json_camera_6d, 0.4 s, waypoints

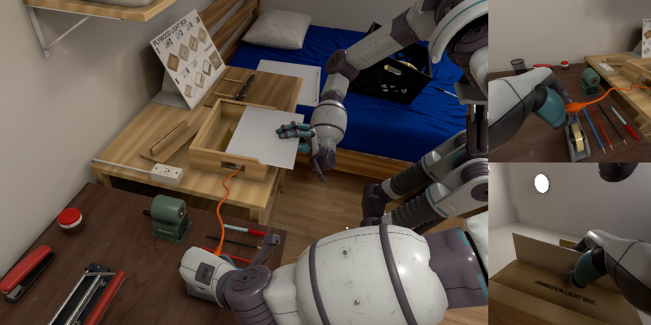R 129 -90 1134, -95 -8 -30, 27 -67 -69, 1, tips 21 45 153, 34 67 154, 8 65 155. L -72 229 749, 6 28 96, 96 25 -13, 10, tips 22 -35 153, 24 -75 155, 9 -56 78. Base. Camera 764, 4 -75 -66
{"right": {"position": [0.129, -0.090, 1.134], "rotation": [0.145, 0.737, -0.660, 0.273, -0.671, -0.690], "gripper": 0.001, "thumb": [0.021, 0.045, 0.153], "index": [0.034, 0.067, 0.154], "middle": [0.008, 0.065, 0.155]}, "left": {"position": [-0.072, 0.229, 0.749], "rotation": [0.274, -0.927, 0.257, 0.960, 0.248, -0.128], "gripper": 0.010, "thumb": [0.022, -0.035, 0.153], "index": [0.024, -0.075, 0.155], "middle": [0.009, -0.056, 0.078]}, "base": [0.000, 0.000, 0.000]}

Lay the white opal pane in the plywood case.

{"right": {"position": [0.129, -0.090, 1.134], "rotation": [0.144, 0.738, -0.660, 0.274, -0.670, -0.690], "gripper": 0.008, "thumb": [0.021, 0.040, 0.152], "index": [0.034, 0.074, 0.154], "middle": [0.006, 0.072, 0.154]}, "left": {"position": [-0.072, 0.229, 0.748], "rotation": [0.275, -0.927, 0.256, 0.960, 0.249, -0.129], "gripper": 0.000, "thumb": [0.025, -0.058, 0.146], "index": [0.028, -0.053, 0.147], "middle": [0.009, -0.055, 0.079]}, "base": [0.000, 0.000, 0.000]}
